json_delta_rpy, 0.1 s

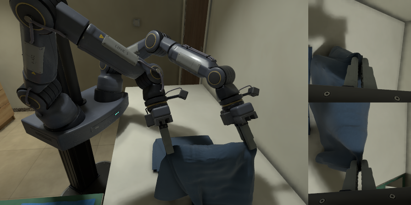R 568 -165 1011, 49 -38 -79, 46 -66 60, 6. L 774 -35 1010, 55 -33 -77, 43 -68 60, 5. Base. Camera 713 -521 1364, -42 78 -46, 88 47 -1

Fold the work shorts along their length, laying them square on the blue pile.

{"right": {"position": {"x": -1.9, "y": 3.0, "z": -1.8}, "grip": 0.04}, "left": {"position": {"x": -2.5, "y": 4.1, "z": -1.9}, "grip": 0.03}}
